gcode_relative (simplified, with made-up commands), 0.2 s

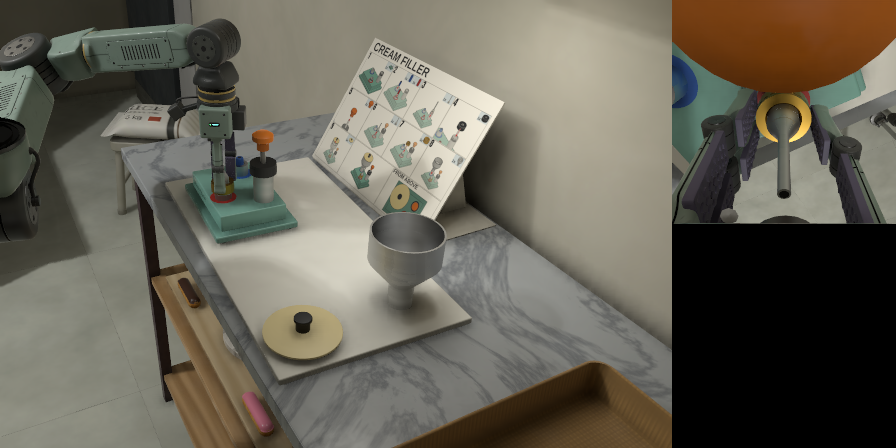R 610 18 104, 0 -1 -100, -64 -76 1, 40. Camera 79 -909 664, 56 64 -53, 77 -64 5

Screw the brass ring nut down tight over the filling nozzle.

G91 G1 X0.5 Y0.8 Z1.8 A-0.2 B0.0 C0.1 S55.0
